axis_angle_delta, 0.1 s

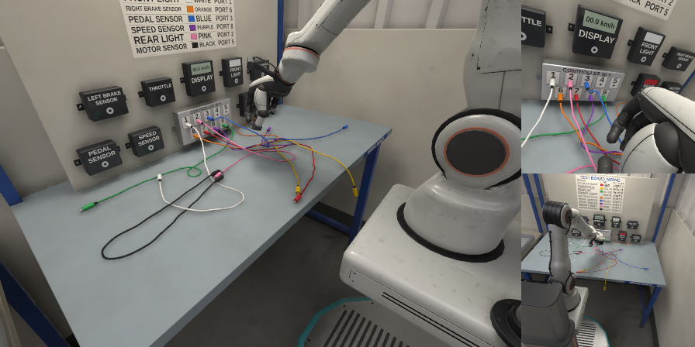R 631 -69 128, 24 21 -95, 83 -55 9, 11, tips 25 44 155, 25 90 157, 9 62 106, -14 57 94, -30 55 85. Base. Camera 85 503 422, 57 -64 -52, -76 -65 -2

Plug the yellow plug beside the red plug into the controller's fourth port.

position: -0.8 0.3 -0.5; rotation: -0.08 0.05 1.00 2.0; thumb: 0.0 0.0 0.0; index: 0.0 0.0 0.0; middle: 0.0 0.0 0.0; ring: 0.0 0.0 -0.1; little: 0.0 0.0 0.0
base: 0.0 0.0 0.0
